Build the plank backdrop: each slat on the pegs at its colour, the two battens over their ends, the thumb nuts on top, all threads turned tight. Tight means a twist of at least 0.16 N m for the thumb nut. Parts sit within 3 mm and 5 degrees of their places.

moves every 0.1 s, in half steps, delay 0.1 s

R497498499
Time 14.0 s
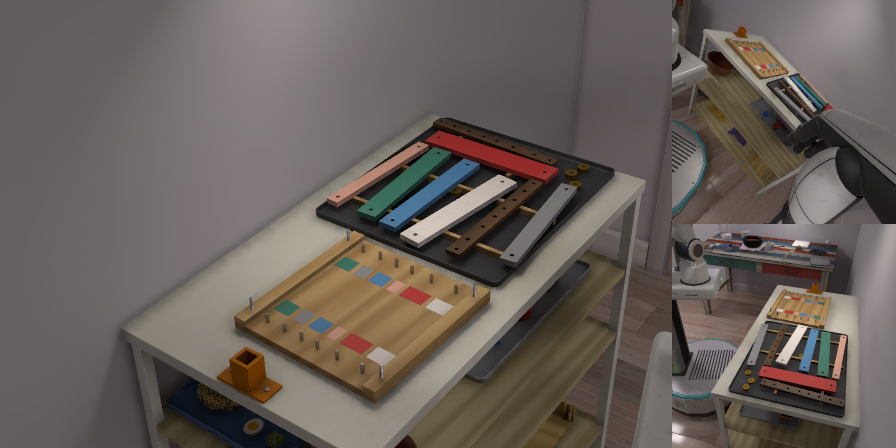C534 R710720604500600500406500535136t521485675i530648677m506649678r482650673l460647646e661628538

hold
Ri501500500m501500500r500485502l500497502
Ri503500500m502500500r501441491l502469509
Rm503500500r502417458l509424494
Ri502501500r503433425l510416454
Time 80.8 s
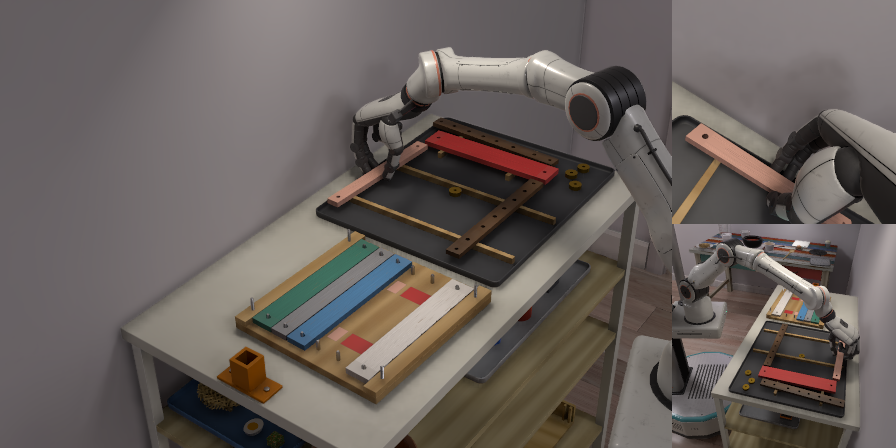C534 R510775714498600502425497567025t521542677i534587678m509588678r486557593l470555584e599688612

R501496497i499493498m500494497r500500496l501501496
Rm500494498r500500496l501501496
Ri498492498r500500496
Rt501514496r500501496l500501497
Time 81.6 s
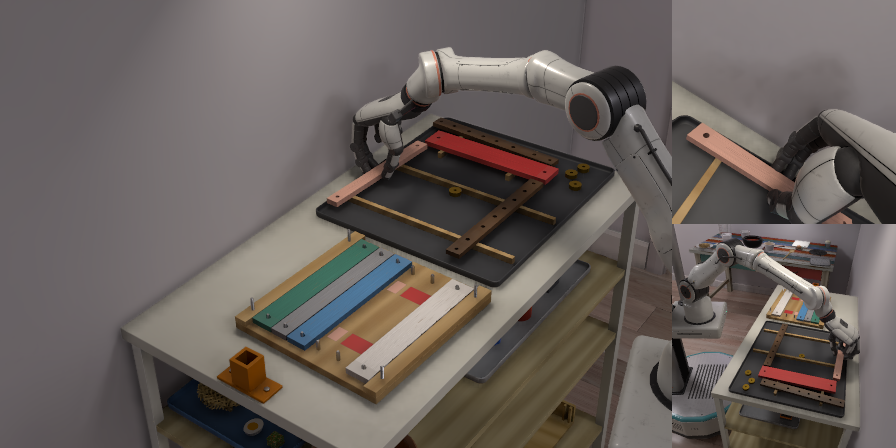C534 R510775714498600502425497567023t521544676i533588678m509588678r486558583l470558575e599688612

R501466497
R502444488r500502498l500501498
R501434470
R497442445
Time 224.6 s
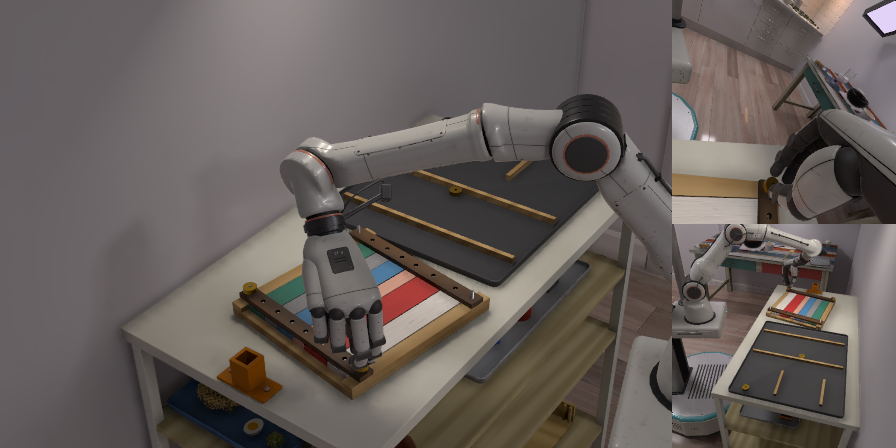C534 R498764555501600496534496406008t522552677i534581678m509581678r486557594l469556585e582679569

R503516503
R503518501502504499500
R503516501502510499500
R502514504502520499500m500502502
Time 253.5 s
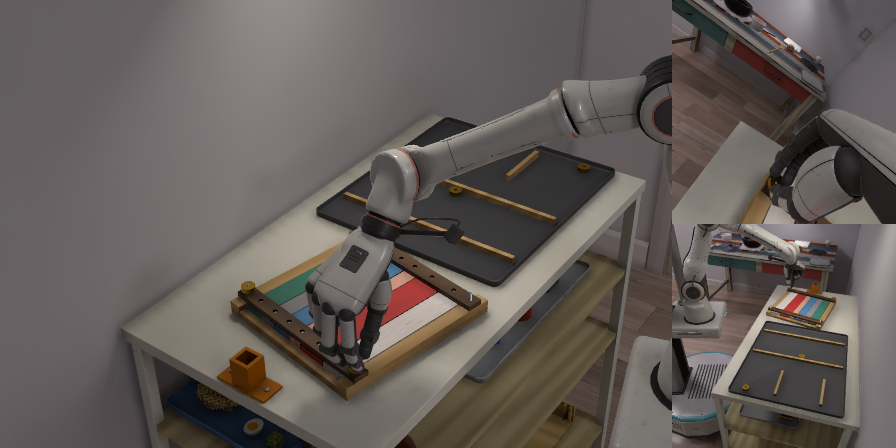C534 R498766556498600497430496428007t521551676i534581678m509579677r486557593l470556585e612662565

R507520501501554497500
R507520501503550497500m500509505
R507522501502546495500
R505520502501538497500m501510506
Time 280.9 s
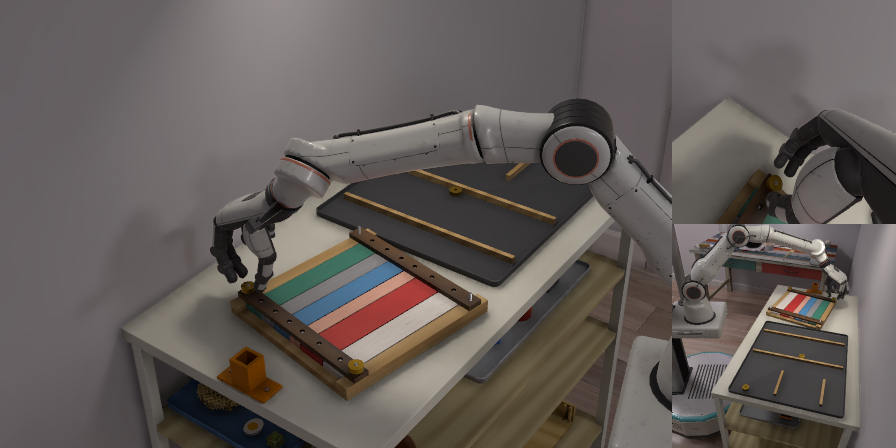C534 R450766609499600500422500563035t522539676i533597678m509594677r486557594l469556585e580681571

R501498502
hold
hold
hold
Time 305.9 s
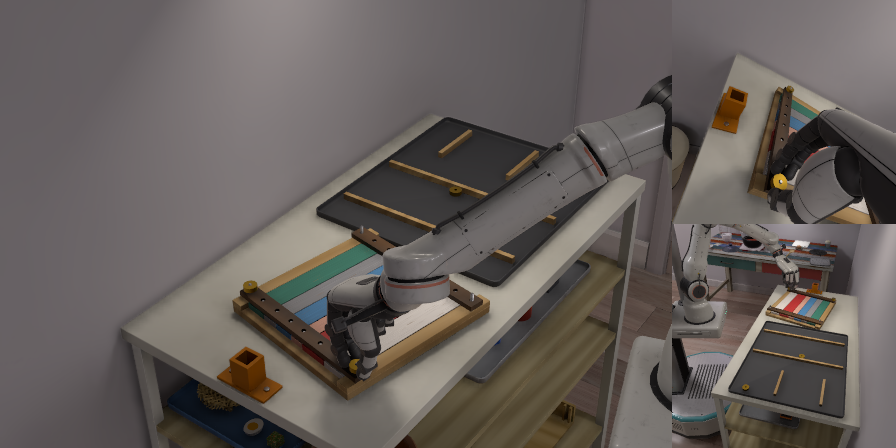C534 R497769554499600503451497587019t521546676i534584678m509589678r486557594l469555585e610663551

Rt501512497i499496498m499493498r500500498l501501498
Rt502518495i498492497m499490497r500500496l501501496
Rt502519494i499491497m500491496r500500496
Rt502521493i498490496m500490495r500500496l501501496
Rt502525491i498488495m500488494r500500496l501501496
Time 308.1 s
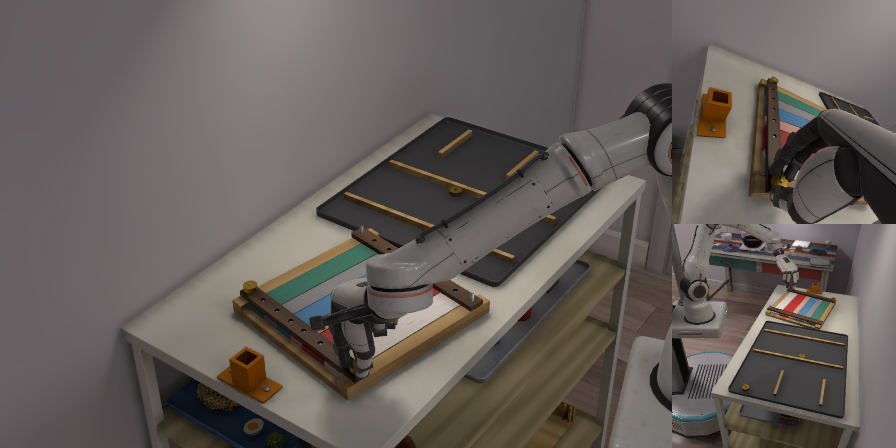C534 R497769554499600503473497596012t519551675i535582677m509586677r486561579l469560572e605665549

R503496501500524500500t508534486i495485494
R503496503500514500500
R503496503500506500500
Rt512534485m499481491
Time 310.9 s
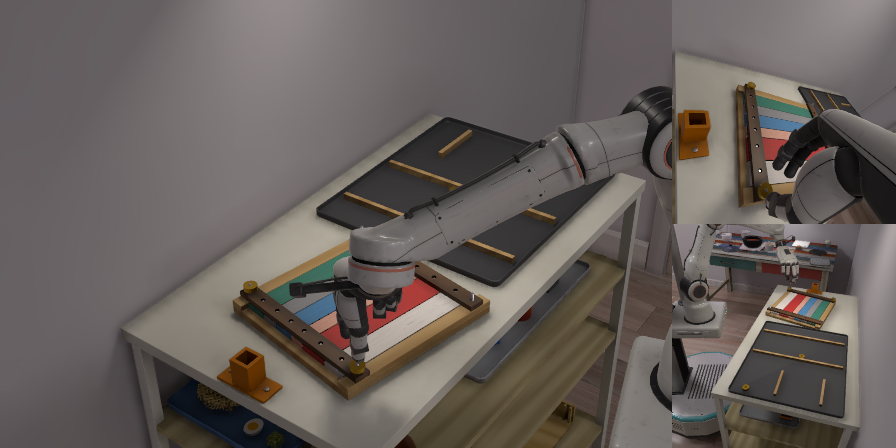C534 R497755554500600503487497599032t521540677i534593678m509593678r486557594l469555584e604666548

hold
R501498502
hold
hold
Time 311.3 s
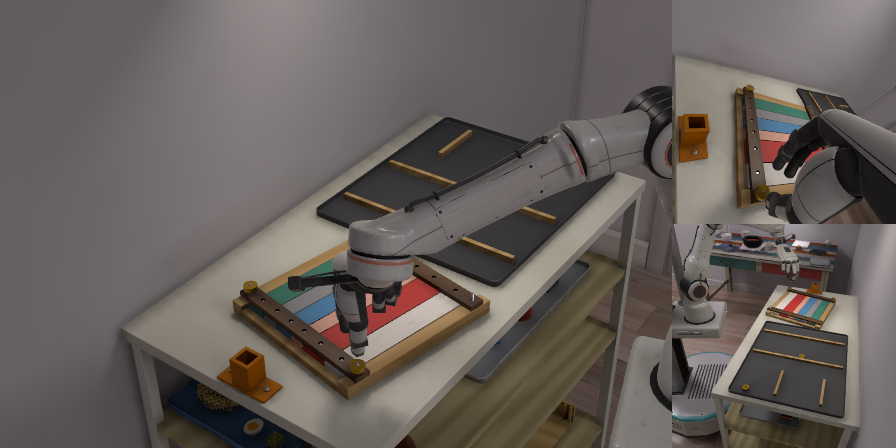C534 R497754554500600503487497599032t521540677i534593678m509593678r486557594l469555584e604666548

hold
B500499500
B499492500
B498479500
B497464500
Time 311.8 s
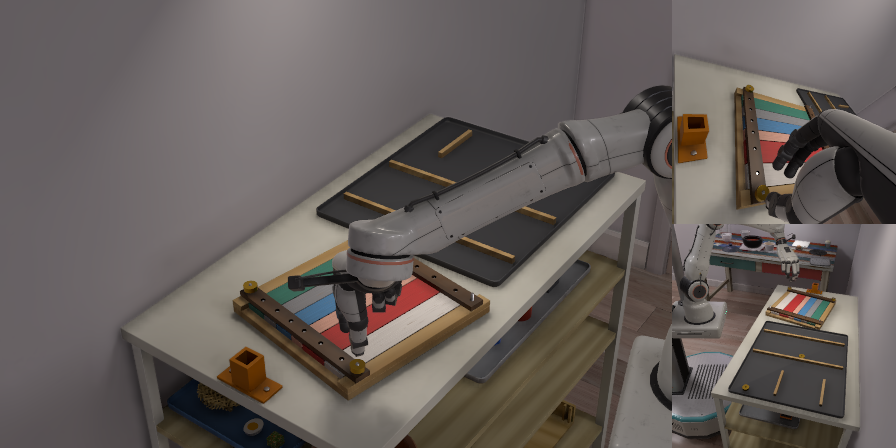C534 R497754555500600503487497599032t521540677i534593678m509593678r486557594l469555584e604666549

B497453501
B496446501
B495443500
R504498498500500500500 B495445500
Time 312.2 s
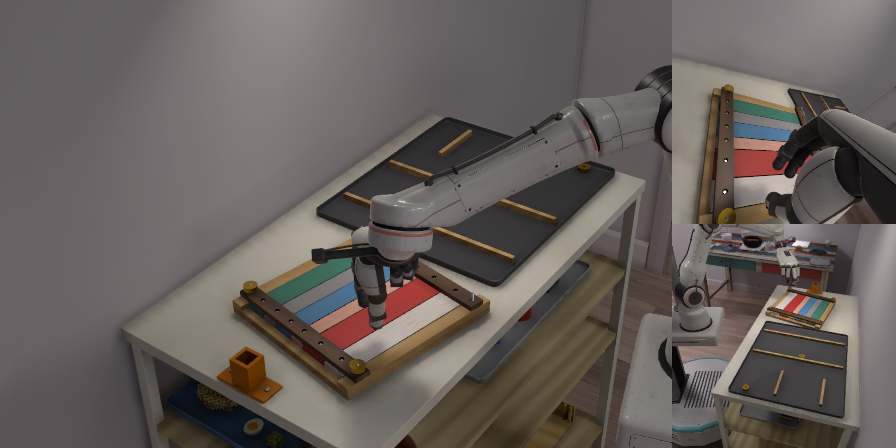C534 R507754575500600503487497599032t521540677i534593678m509593678r486557594l469555584e615666573

B497452501
B498461501
B498473500
B499488500
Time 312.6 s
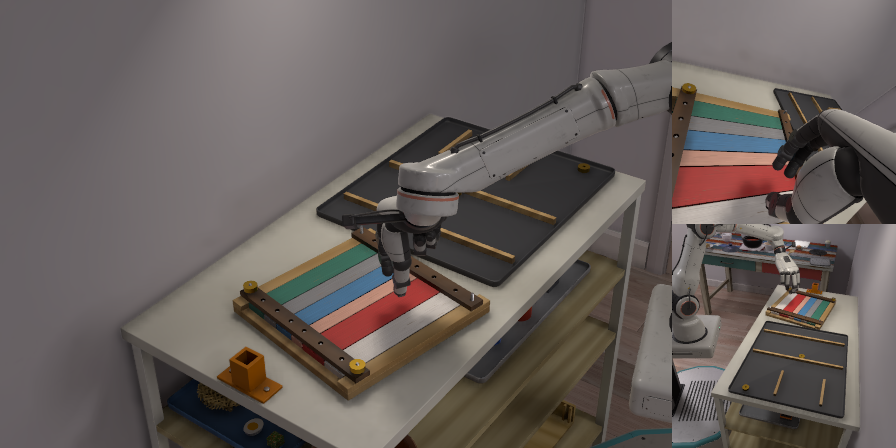C534 R516754593500600503487497599032t521540677i534593678m509593678r486557594l469555584e623666589

hold
hold
hold
hold
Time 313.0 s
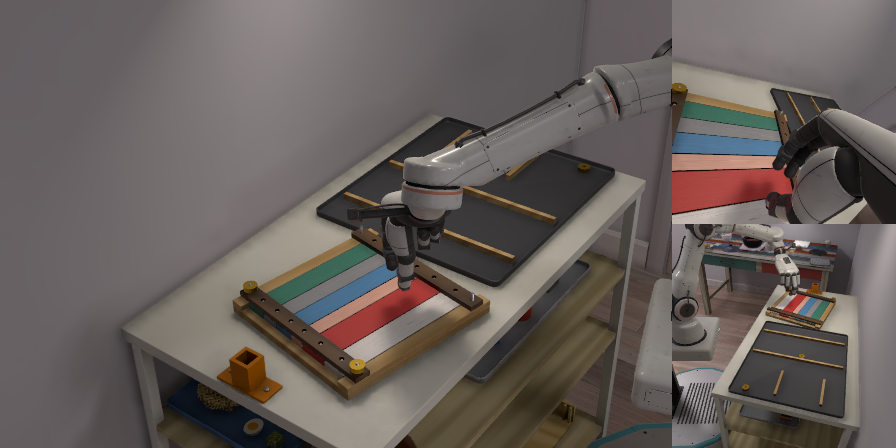C534 R517754594500600503487497599032t521540677i534593678m509593678r486557594l469555584e623666589

R513498516500496500500
R524500533500490500500
R536500550498486501500
R542500561498484501500
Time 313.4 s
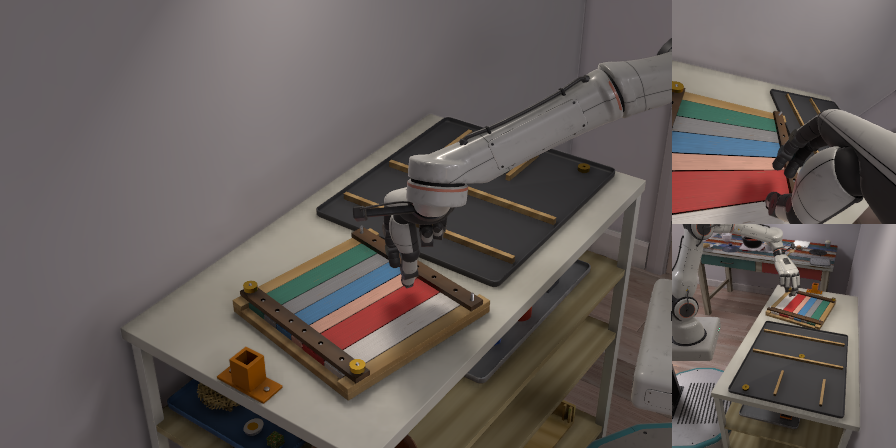C534 R519754597500600503483497599032t521540677i534593678m509593678r486557594l469555584e627664591

R547500567500482500500
R549502573502480499500
R553502576500480500500
R553502576501482502500
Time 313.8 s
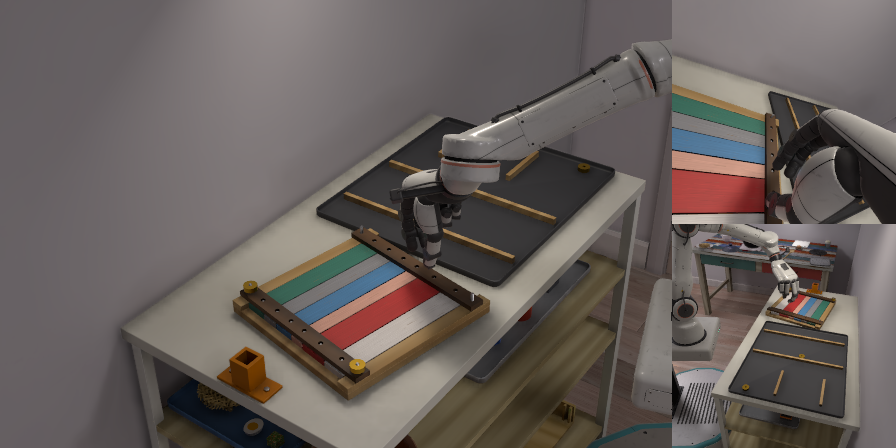C534 R529755612500600502469498595032t521540677i534593678m509593678r486557594l469555584e642659597

R555500577501482502500
R556500579502480499500
R557502582502480499500
R559502582500482500500
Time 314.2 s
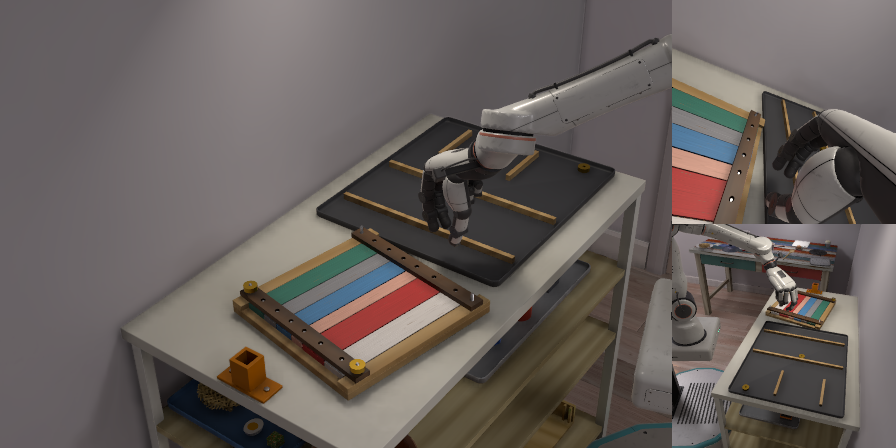C534 R542756631499600502453498588032t521540677i534593678m509593678r486557594l469555584e662658599

R562502583500482500500
R562502583502482499500
R562502583502482499500
R564500584502480499500
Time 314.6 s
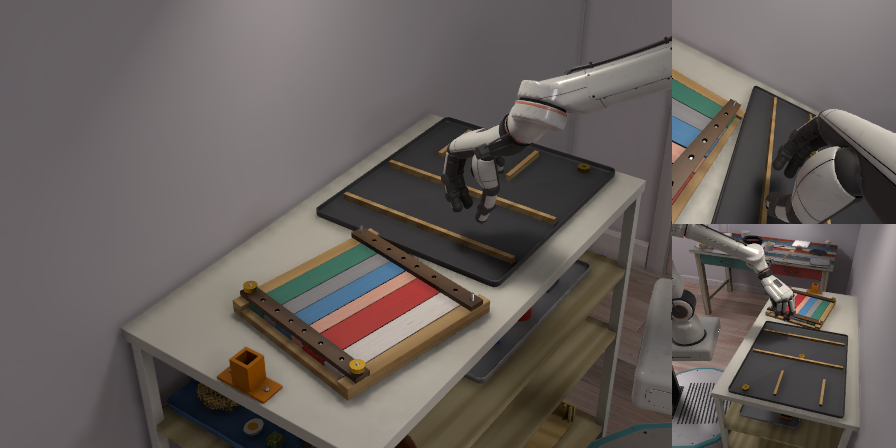C534 R553756647499600500442499581032t521540677i534593678m509593678r486557594l469555584e672659596

R562500578503482501500
R559502571502484499500
R556502564502484499500
R555502560502486499500
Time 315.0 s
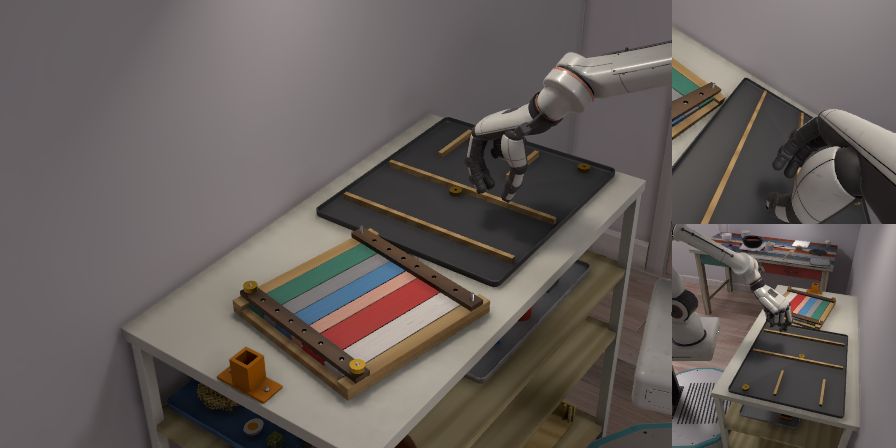C534 R567757664499600500431499572032t521540677i534593678m509593678r486557594l469555584e675660588

R554502558502486499500
R554502558502484499500
R554502558502484499500
R558502556499484498500
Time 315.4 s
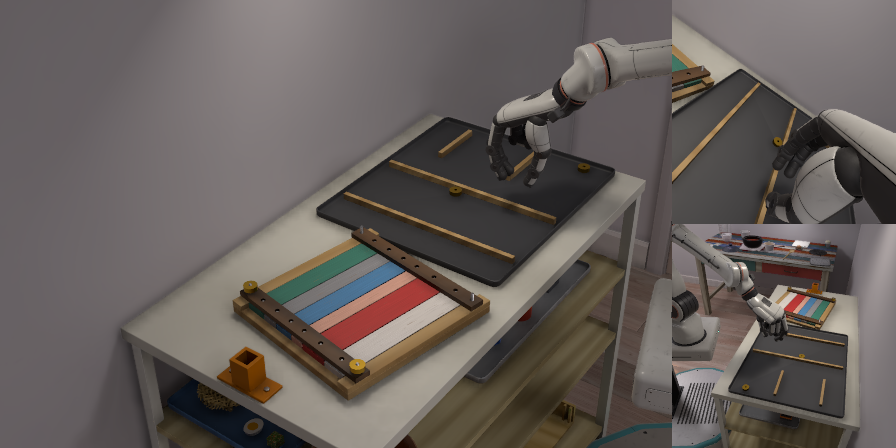C534 R579757678499600500423499564032t521540677i534593678m509593678r486557594l469555584e671660584

R564502562499482498500
R569502569501480497500
R571504568501480497500
R570504566501480497500
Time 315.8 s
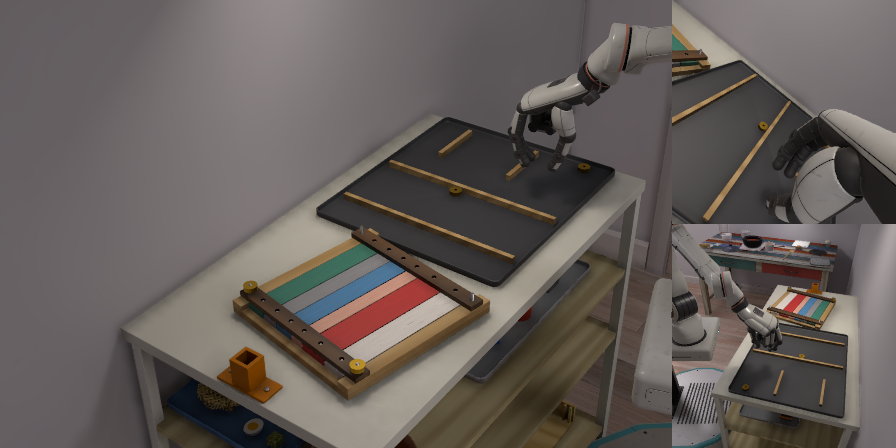C534 R593758692499600500415499553032t521540677i534593678m509593678r486557594l469555584e663658589

R570504565501480497500
R567504559501478497500
R561506553501478497500
R552508548499482498500
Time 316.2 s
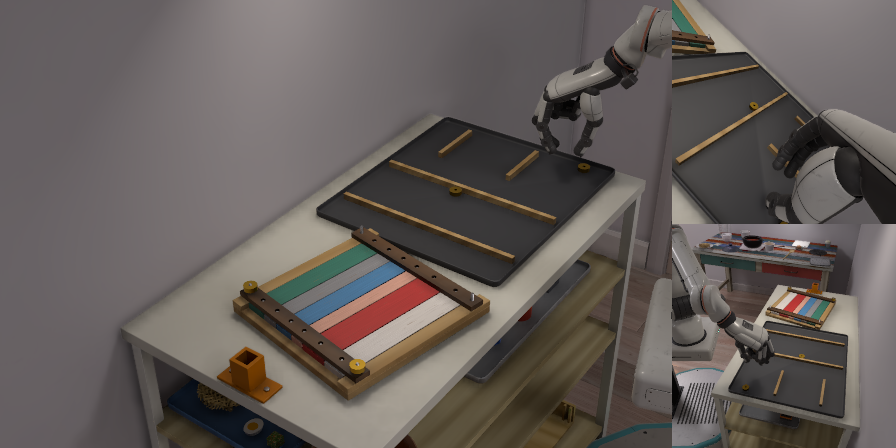C534 R608759706499600500408499538032t521540677i534593678m509593678r486557594l469555584e658658602

R544514538499486498500
R533520528501492497500
R523532519501496497500
R513542512
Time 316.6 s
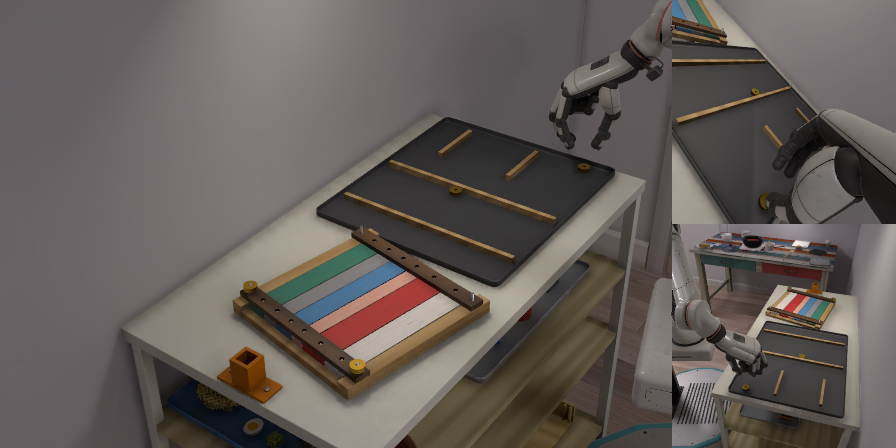C534 R619763715500600500404500528032t521540677i534593678m509593678r486557594l469555584e657659616

R506540504
R502532499
R500516500
hold
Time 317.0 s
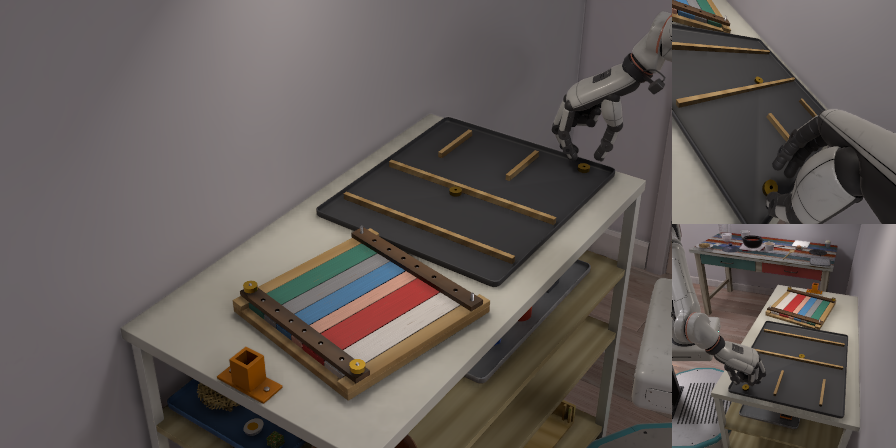C534 R620771716500600500404500527032t521540677i534593678m509593678r486557594l469555584e657660620

hold
hold
hold
hold
R498500496
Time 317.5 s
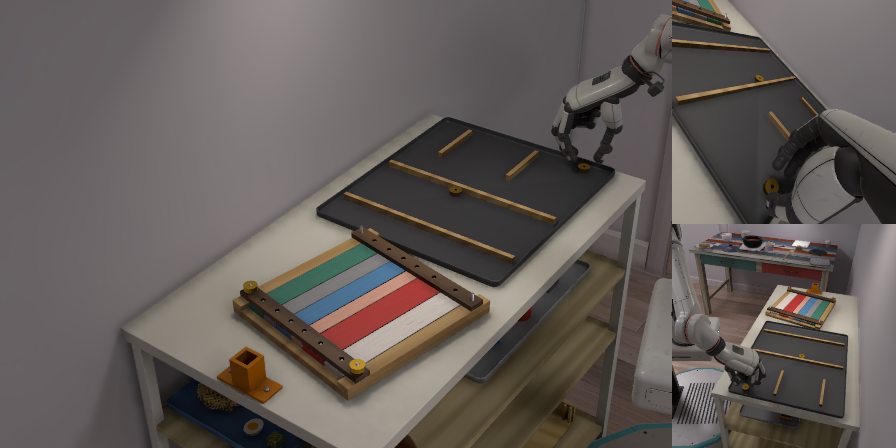C534 R620771717500600500404500527032t521540677i534593678m509593678r486557594l469555584e657660620

R496500495
hold
hold
hold
R504512500
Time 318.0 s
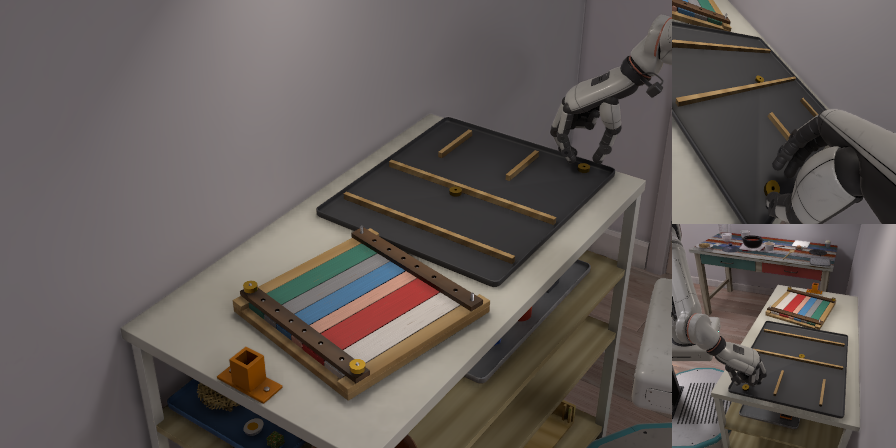C534 R619771716500600500404500527032t521540677i534593678m509593678r486557594l469555584e657660619

R506526500
R506530500
R502522499
R500512500
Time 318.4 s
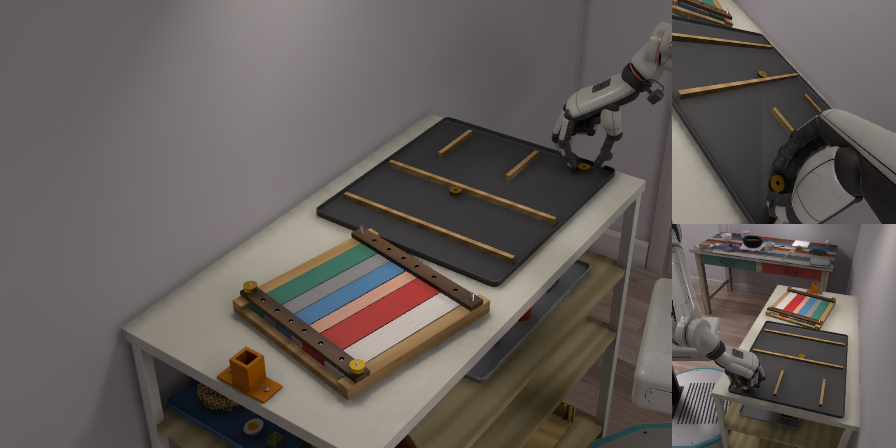C534 R621776716500600500404500528032t521540677i534593678m509593678r486557594l469555584e657661622

hold
hold
Rt500503500i500497500m500498500
Rt500505500i500495500m500495500
Rt500505500i500495500
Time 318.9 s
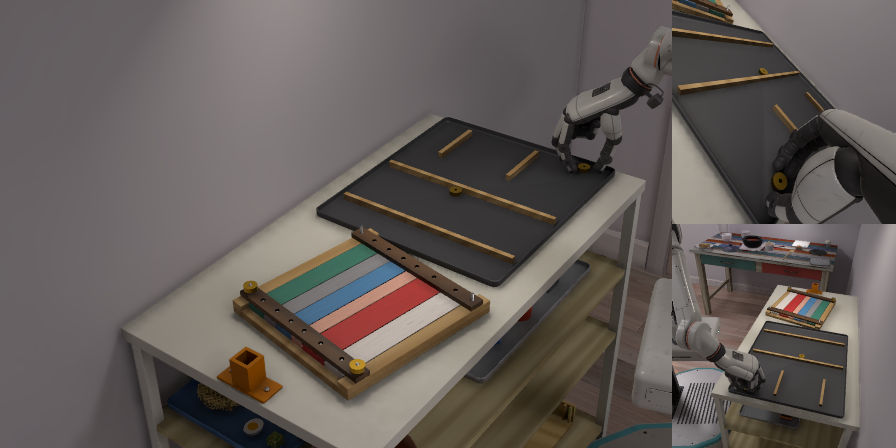C534 R621777716500600500404500527030t521541677i534592678m509592678r486557594l469555584e657661623

Rt500505500i500494500m500495500
Rt500504500i500494500m500495500
Rt500501500i500494500m500495500
Rt500503499i500498499m500499499
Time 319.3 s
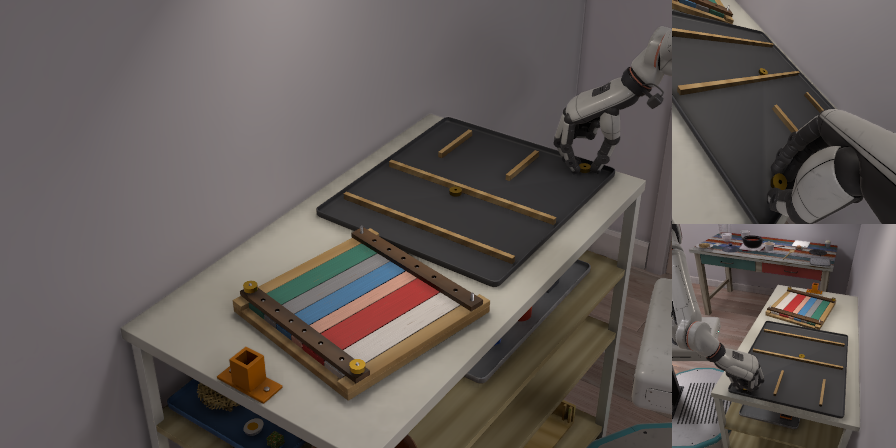C534 R621777716500600500404500527019t521545677i534585679m509586678r486557594l469555584e657661623

Rt501510497i499497498m500498498r500501497l501500498
Rt501516496i499495498m500496498r500500496l501501496
Rt501516496i498493498m500494498r500500496
Rt501514496i498492498r500500496l501501496
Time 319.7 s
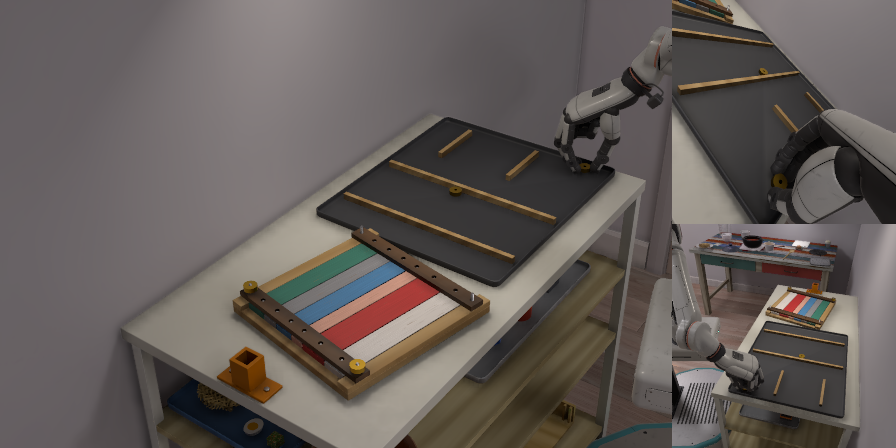C534 R621777716500600500404500527016t522548676i534585678m509586677r486557591l470556582e657661623

Rm500492497r500500496l501501497
Rr500501496l501501497
Rt500513496m500493497r500501496l500501497
hold
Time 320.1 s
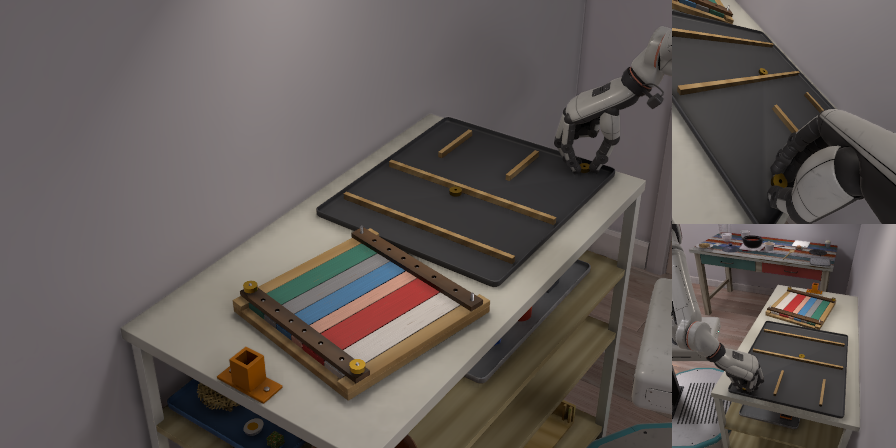C534 R621777716500600500404500527015t522548676i534584678m509585678r486558586l470557578e657661623

Ri499492497r499501496l500501497
R499496498
R499478498r499501497l500501497
R498456496
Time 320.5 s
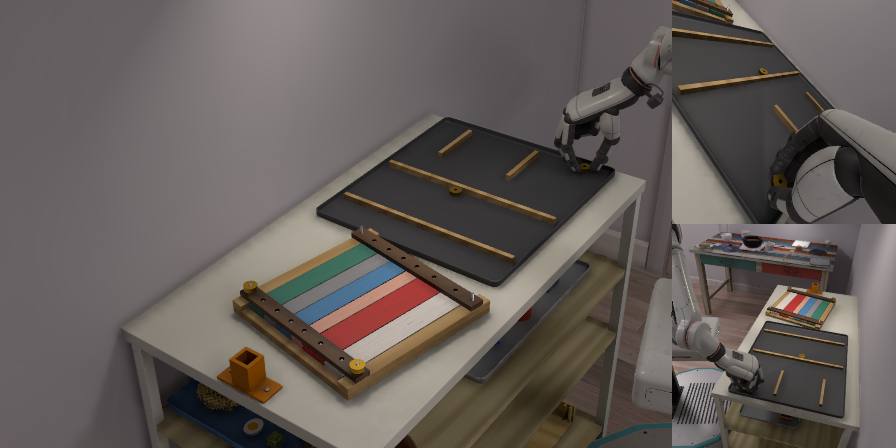C534 R620777716500600500404500527015t522548676i534584678m509585677r486559582l470559574e657661622

R488438492r500502498
R474432485
R460450477500494500500
R452470472500484500500
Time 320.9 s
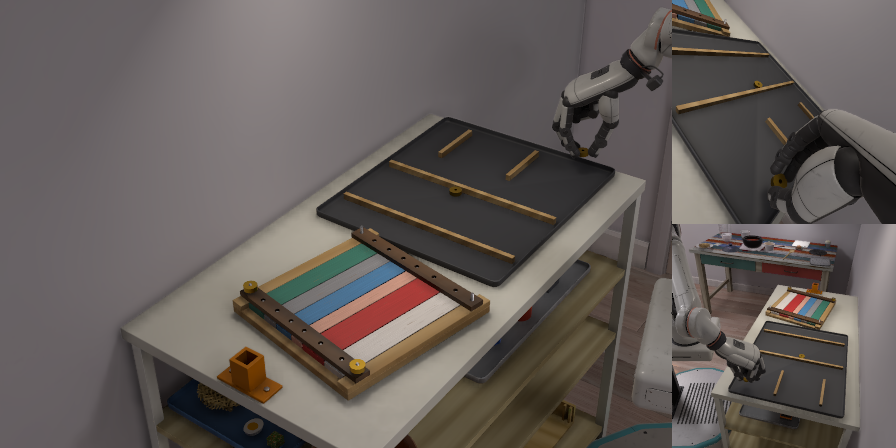C534 R618765715500600500404500528015t522548676i534584678m509585677r486560580l469559572e657659615

R447486472498474501500
R442492470498468501500
R428498462498466501500
R414498453498464501500
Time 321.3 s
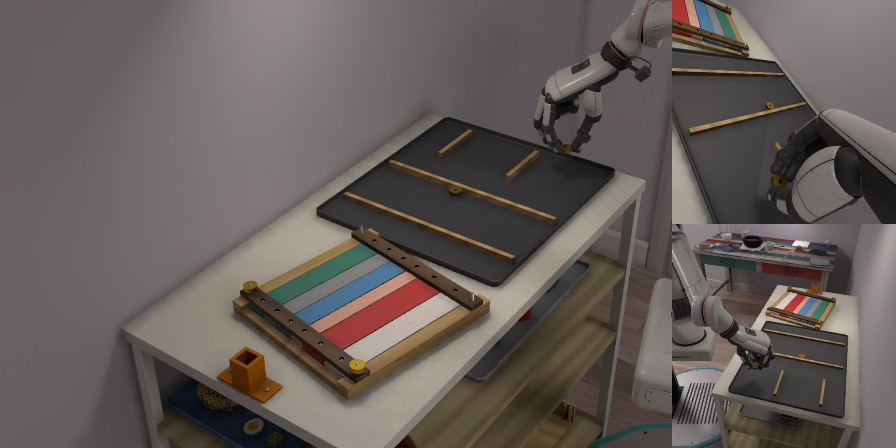C534 R606761709501600500401501510015t522548676i534584678m509585677r486560580l469559572e656659615

R408500449498464501500
R409500451501464502500
R409500451499466503500
R409500451499464503500
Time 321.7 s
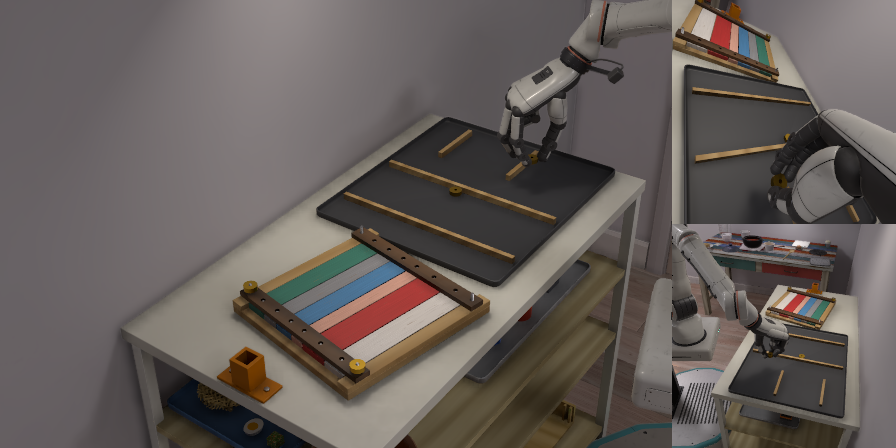C534 R586761698501600501402502482015t522548676i534584678m509585677r486560580l469559572e651660618

R409500451499464503500
R409498451499464503500
R409498451499466503500
R409500451499466503500
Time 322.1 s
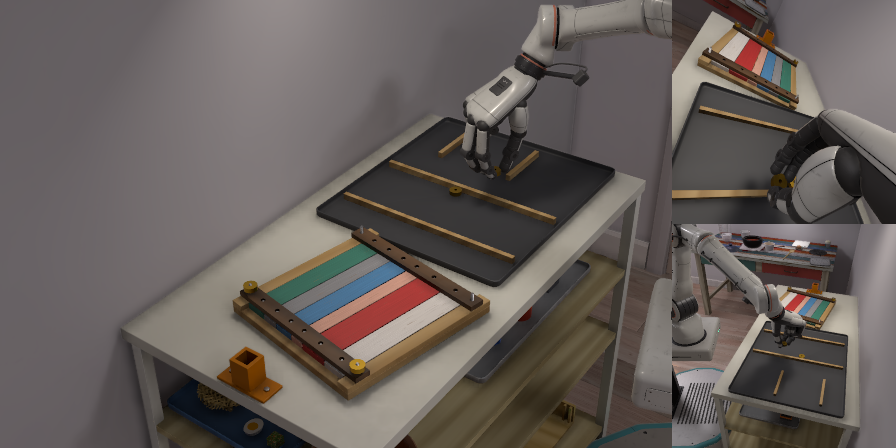C534 R566761687501600501410502456015t522548676i534584678m509585677r486560580l469559572e644662623

R409498451497464503500
R409498451496464502500
R409500453498466501500
R411500452499466503500
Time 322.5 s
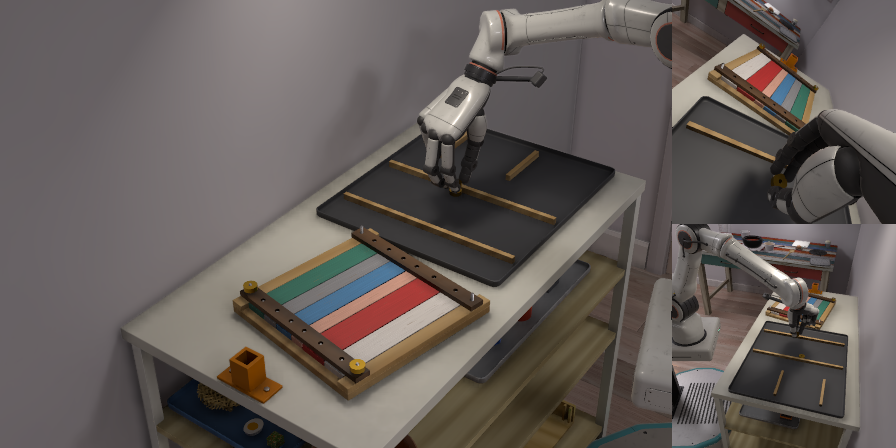C534 R543761675502600500428501431015t522548676i534584678m509585677r486560580l469559572e629668630

R411498450499466503500
R411498452499466503500
R414498453499466503500
R420498457499466503500
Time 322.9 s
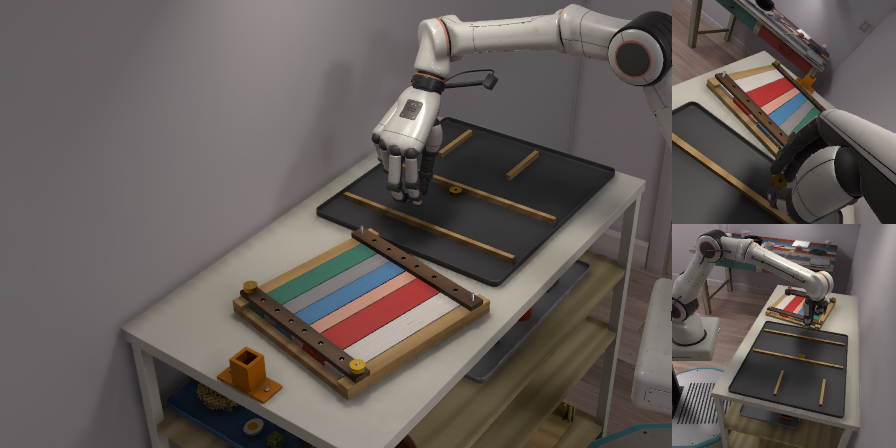C534 R525761666501600500446501416015t522548676i534584678m509585677r486560580l469559572e617675633

R439498467499466503500
R458500476501470502500
R472500485501478502500
R478500488498488501500t499514496i498493498r499501500
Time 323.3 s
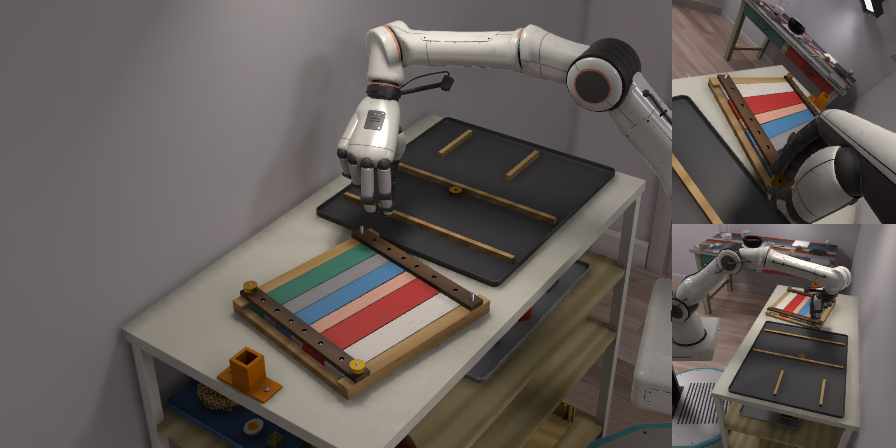C534 R511761658501600501470501405015t522548676i534584678m509585677r486560580l469559572e602687635

R472502485498494501500
R469504482
R472508483
R479510487t499511496i499494498m500494498
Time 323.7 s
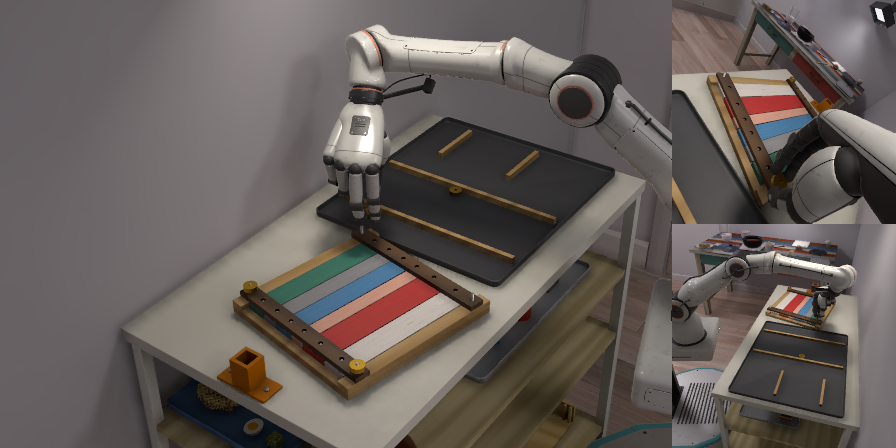C534 R504762655501600500476500403015t522548676i534584678m509585677r485561580l469559572e596694636

R489506494t499510497i499495498m500495498r500501499
R497500497t499509497
Ri499496499
hold
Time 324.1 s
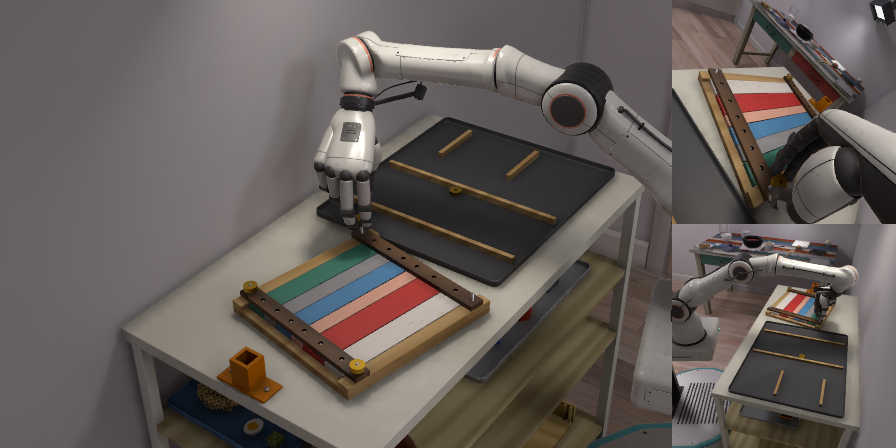C534 R501764653501600500476500403016t521548676i534584678m509586678r485561579l469559572e594697636

R503498501
hold
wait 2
R503498501
R504498500
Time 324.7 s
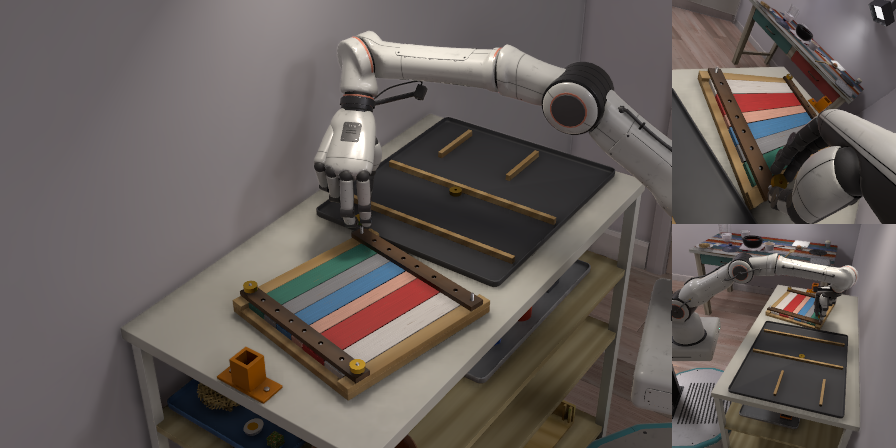C534 R501764653500600500476500403016t521548676i534584678m509586678r486561579l469559572e594697636

R504498500
hold
hold
R502502499
R501506497
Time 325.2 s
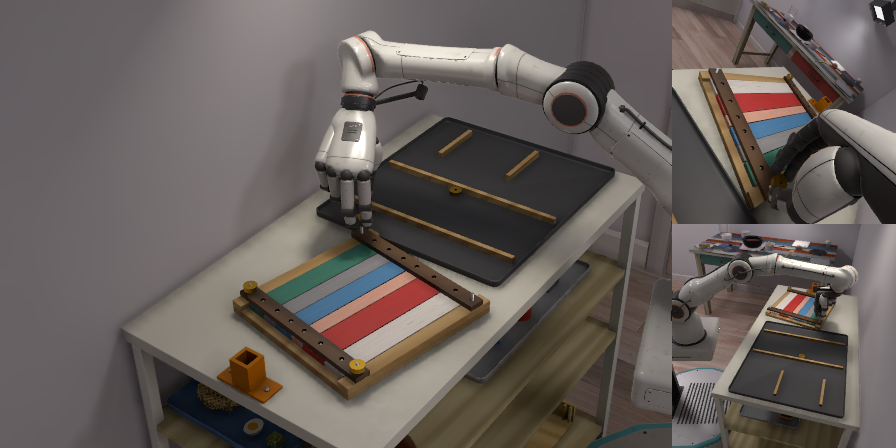C534 R501763653500600500476500403016t521548676i534584678m509586678r486561579l469559572e594696636

R501508497
R502508499
R502508499
R502508499
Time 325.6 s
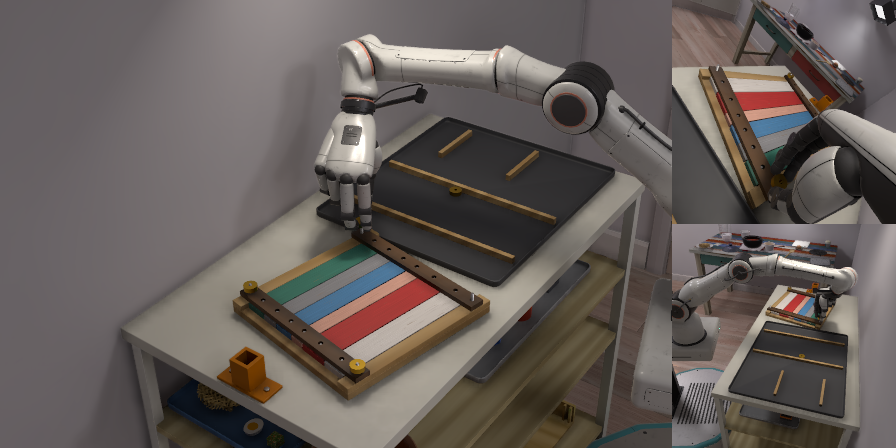C534 R501765653500600500476500403016t521548676i534584678m509586678r486561579l469559572e594697636

R502506499t501510498
R502506499
R502506499
R502506499
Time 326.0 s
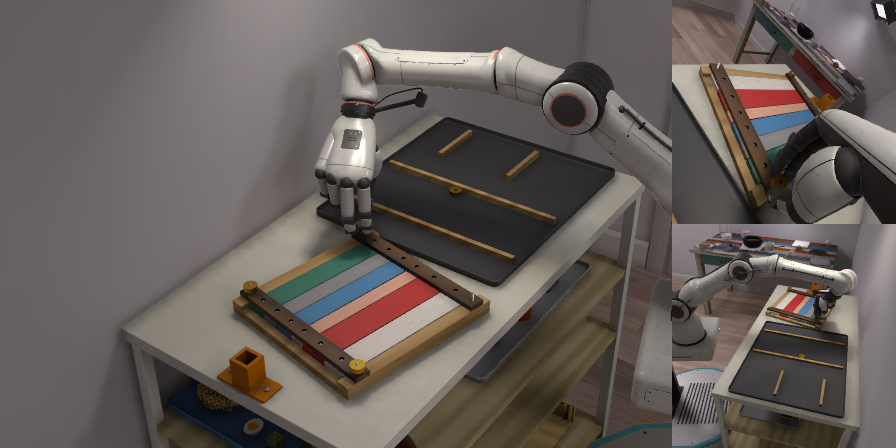C534 R501768653500600500476500403016t522548677i534584678m509585678r486561579l469559572e594697636

R502502499t500511497i499495498
Rt500512496i499494498m500494498
Rt500514496
Ri498494498m500493497
R502500499500502500500t500514496
R502500499500512500500
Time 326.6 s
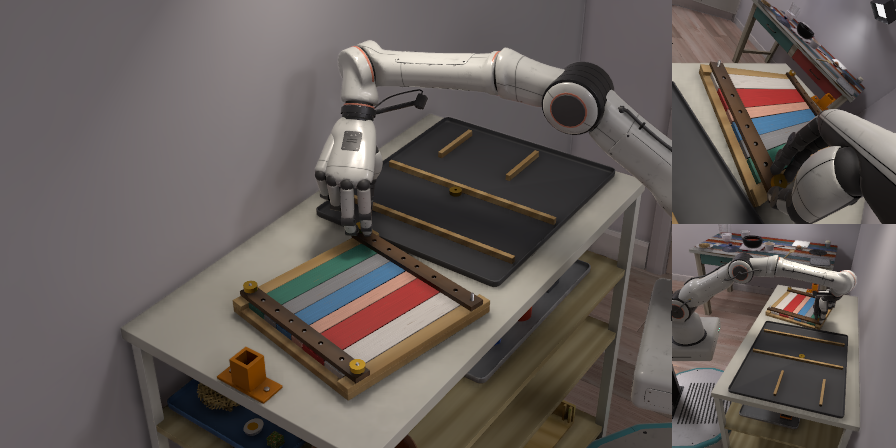C534 R501768653500600500476500403015t522548676i534584678m509585677r486561579l469559572e594697636

R502500499500526500500
R502500499500540500500
R502500499501550502500
R502500499501556502500
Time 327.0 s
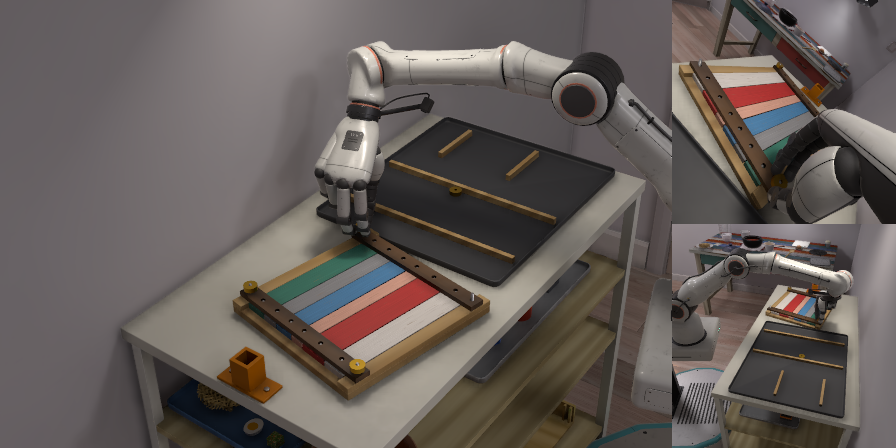C534 R501768653501600500459500409015t522548676i533584678m509585677r486561579l469559572e599690634

R502500499501558502500
R502500499501556502500
R502500499502556504500
R502500499503554503500
